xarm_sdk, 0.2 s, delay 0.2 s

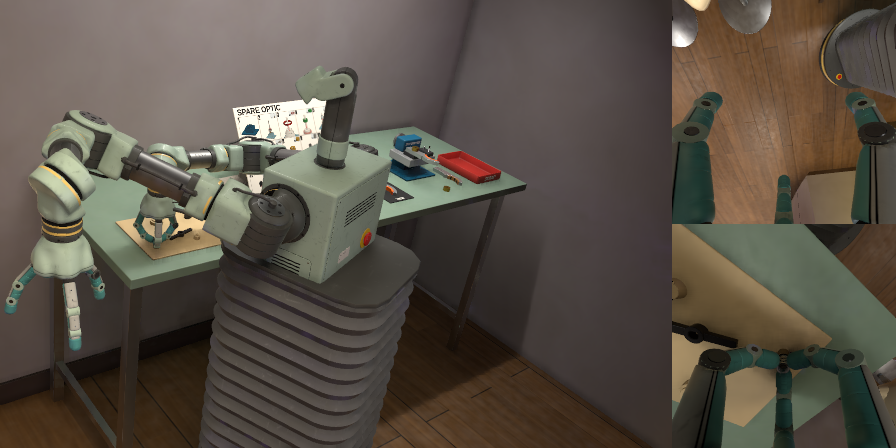R 499 -31 13, 0 0 -100, 26 97 0, 10, tips 0 -14 132, 11 6 132, -11 6 132. L 187 580 257, 0 0 -100, 0 -100 0, 142, tips 0 82 147, 71 -41 147, -71 -41 147. Base. Camera -564 1287 987, 35 -82 -45, -87 -46 18
right.set_servo_cartesian([499.5, -31.5, 13.3, -179.9, -0.1, 164.9])
right.set_gripper_position(61)
right.move_thumb(0.0, -14.2, 132.3)
right.move_index(10.9, 5.9, 132.2)
right.move_middle(-11.0, 6.3, 132.1)
left.set_servo_cartesian([186.9, 580.2, 256.6, 179.9, 0.1, 0.0])
left.set_gripper_position(850)
left.move_thumb(0.0, 82.0, 146.6)
left.move_index(71.1, -41.1, 146.5)
left.move_middle(-71.1, -41.0, 146.5)
base.move(0.0, 0.0, 0.0)

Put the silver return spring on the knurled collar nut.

right.set_servo_cartesian([499.0, -32.1, 31.9, -180.0, -0.1, 164.9])
right.set_gripper_position(0)
right.move_thumb(0.0, -11.8, 131.0)
right.move_index(7.2, 3.8, 129.6)
right.move_middle(-6.7, 4.6, 129.5)
left.set_servo_cartesian([186.8, 580.0, 256.7, 179.9, 0.1, 0.0])
base.move(0.0, 0.2, 0.0)
